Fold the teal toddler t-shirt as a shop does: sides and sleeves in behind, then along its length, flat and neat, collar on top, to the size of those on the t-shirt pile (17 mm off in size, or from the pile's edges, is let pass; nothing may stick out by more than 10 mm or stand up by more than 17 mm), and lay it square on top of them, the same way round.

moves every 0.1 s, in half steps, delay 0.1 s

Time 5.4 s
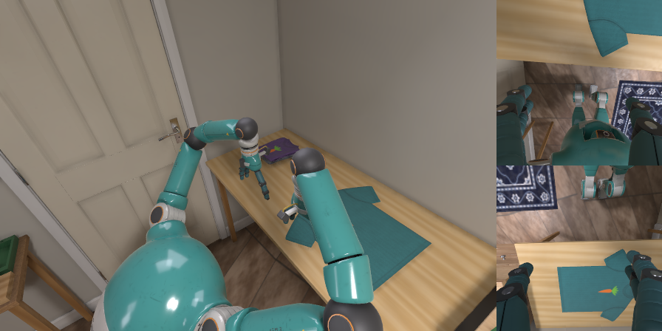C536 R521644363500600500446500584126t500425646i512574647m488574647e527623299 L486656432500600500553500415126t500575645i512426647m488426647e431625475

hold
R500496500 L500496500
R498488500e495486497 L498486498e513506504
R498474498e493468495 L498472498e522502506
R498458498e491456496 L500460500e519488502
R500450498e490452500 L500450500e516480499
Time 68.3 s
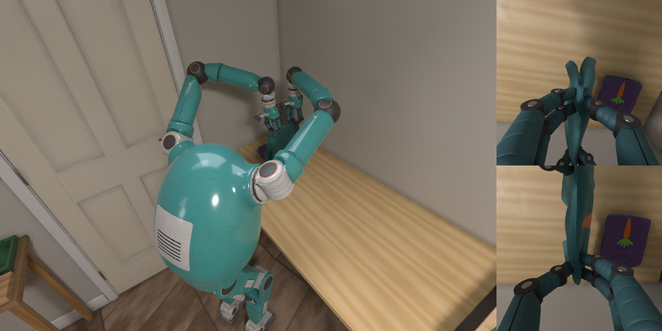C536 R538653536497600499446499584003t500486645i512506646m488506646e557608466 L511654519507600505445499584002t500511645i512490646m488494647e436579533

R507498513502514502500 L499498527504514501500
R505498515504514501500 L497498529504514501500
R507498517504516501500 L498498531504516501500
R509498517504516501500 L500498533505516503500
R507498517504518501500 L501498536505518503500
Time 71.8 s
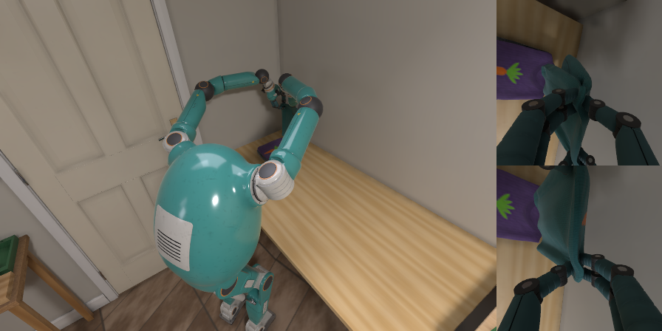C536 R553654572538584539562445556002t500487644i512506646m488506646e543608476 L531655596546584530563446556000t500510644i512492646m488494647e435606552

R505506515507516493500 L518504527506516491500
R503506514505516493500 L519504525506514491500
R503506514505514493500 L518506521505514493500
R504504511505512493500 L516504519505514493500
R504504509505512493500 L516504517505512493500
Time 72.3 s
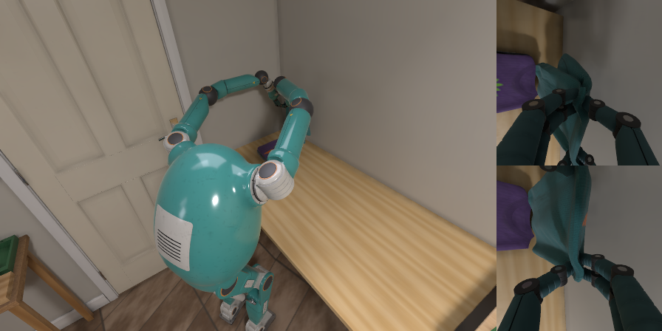C536 R554655576549579537566439543002t500487644i512506646m488506646e536611481 L537656603556579526566438543000t500510644i512492646m488494647e437613553

R504502509505512493500 L514502518505510493500
R502502510503510493500 L511504514503510493500
R502502508503506493500 L511502512503508495500
R501502504502504498500
Rt500527485
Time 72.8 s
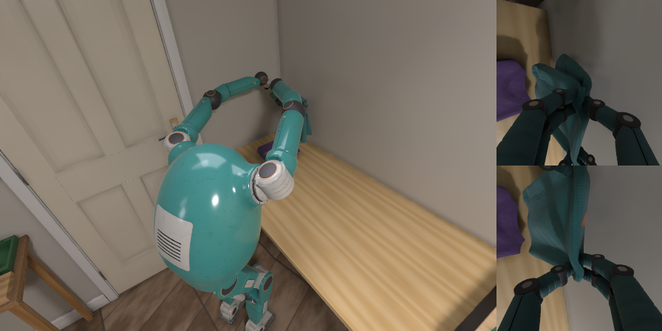C536 R555656579558574534566433534002t500487644i512506646m488506646e529615485 L540657608563574523566433534000t500510644i512493645m488494647e441619553

hold
hold
hold
hold
hold
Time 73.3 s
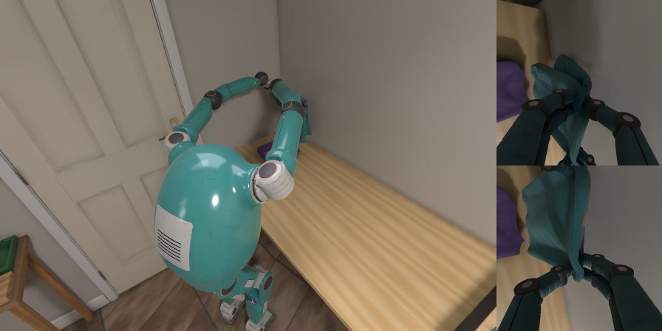C536 R555656579558574534566433534002t500487644i512506646m488506646e529615485 L541657608563574523566433534000t500510644i512493645m488494647e441619553

hold
hold
hold
hold
Le501486496
Le503478493
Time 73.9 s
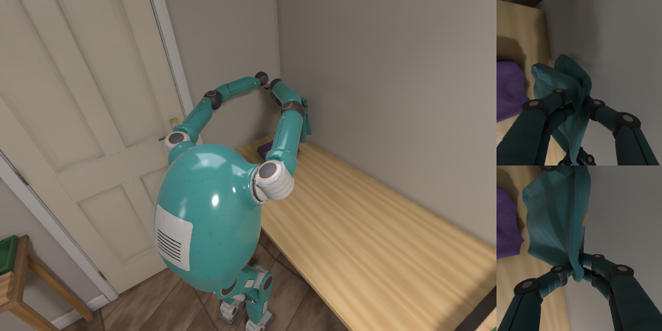C536 R555656579558574534566433534002t500487644i512506646m488506646e529615485 L541657608563574523566433534000t500510644i512493645m488494647e441618553

Le507476493
Le507480493
Le506474489
L500500500e508476488
Le510480490
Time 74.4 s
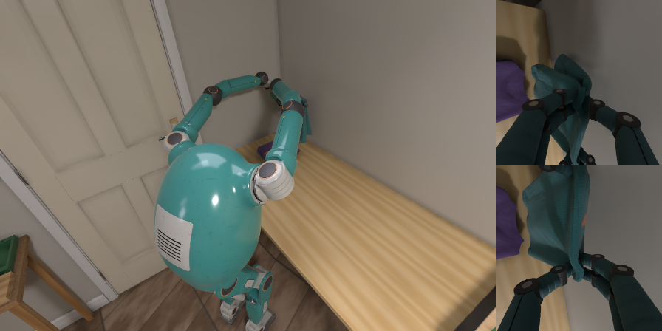C536 R555656579558574534566433534002t500487644i512506646m488506646e529615485 L541657608563574523566433534000t500510644i512493645m488494647e442612551

Re500500500 Le512482488
Re500500500 Le512482488
Le512486489
hold
hold
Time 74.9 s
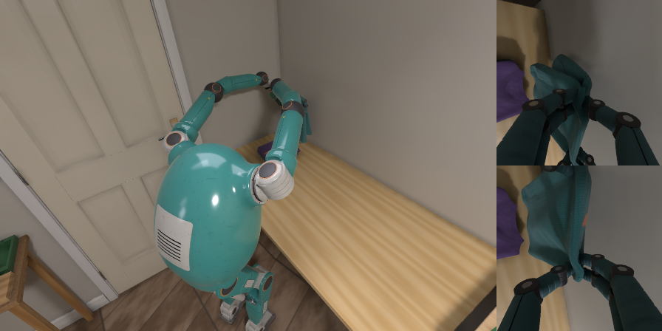C536 R555656579558574534566433534002t500487644i512506646m488506646e529615485 L541657608563574523566433534000t500510644i512493645m488494647e445607547

hold
L498500500
hold
hold
hold
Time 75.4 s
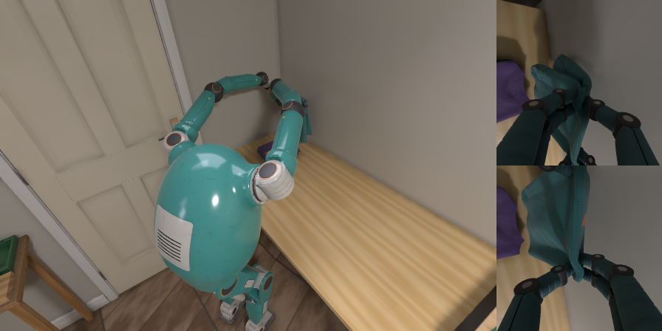C536 R555656579558574534566433534002t500487644i512506646m488506646e529615485 L541657608563574523566433534000t500510644i512493645m488494647e445607547

hold
hold
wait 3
R500506500 L498506500
R498512500 L498512500
R498518498 L496518501
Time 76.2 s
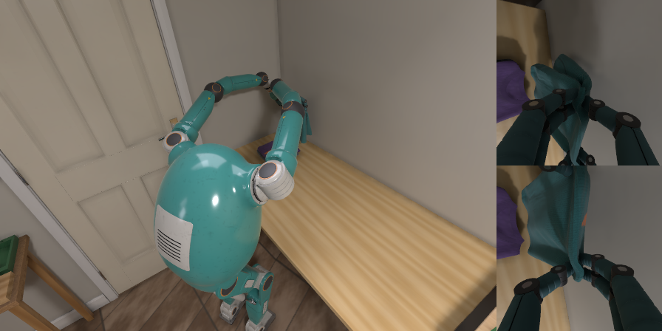C536 R555656579558574534566433534002t500487644i512506646m488506646e529615485 L540658608563574523566433534000t500510644i512493645m488494647e445607547

R496520499 L496520499
R495520497 L495520497
R493520497 L493520497
R493520495 L491520498
R491520496 L491520496
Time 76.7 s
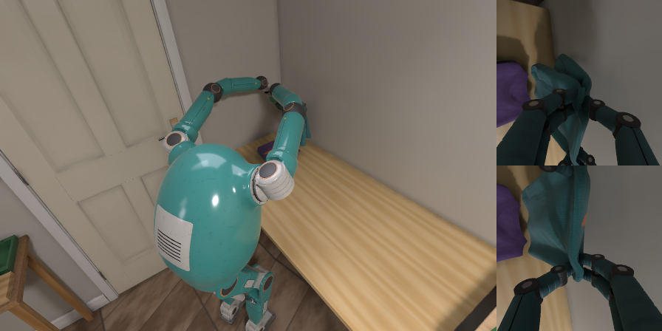C536 R554662579558574534566433534002t500487644i512506646m488506646e531617485 L539663607563574523566433534000t500509644i512493645m488494647e443608548

R489520496e500496498 L489518496
R487518494e500494498 L487518494
R482516493 L484518493498500500500
R482518489498500502500 L482518491
R479516488 L480514490498502502500
